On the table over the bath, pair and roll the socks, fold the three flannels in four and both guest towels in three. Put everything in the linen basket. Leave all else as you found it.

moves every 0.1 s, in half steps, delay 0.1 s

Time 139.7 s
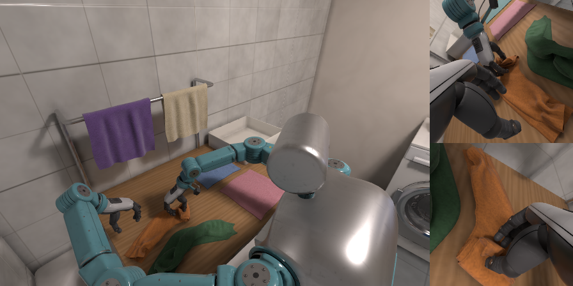C531 R458678409515599503403515479030t515524624i521570625m504569626e541620440 L421654373501600500434501425050t515486624i521421626m504421625e446627307

R497500500498500507500
hold
R500500500
hold
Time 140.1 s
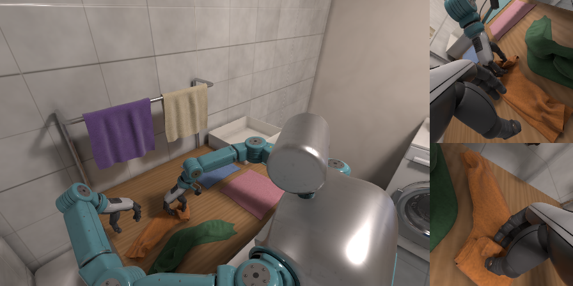C531 R457678409511599502403511478031t515524624i521569625m504570626e542621441 L421654373501600500434501425050t515486624i521421626m504421625e446627307

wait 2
R500486500500500503500
R500470500500502506500
R504454502500504508500
R511446501498506510500
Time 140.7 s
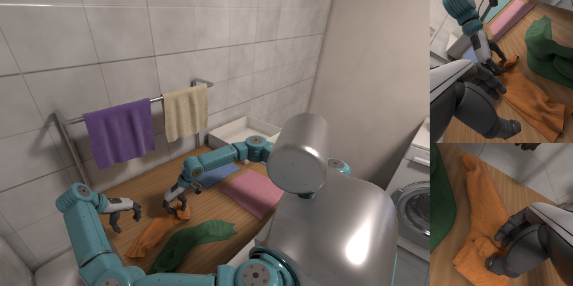C531 R457674409508600502403508479031t515524624i521569625m504570626e543618443 L421654373501600500434501425050t515486624i521421626m504421625e446627307

R529448506497510508500
R549458510498516507500e546466542
R560472513500518506500e549472542
R564482518498518504500e553480541
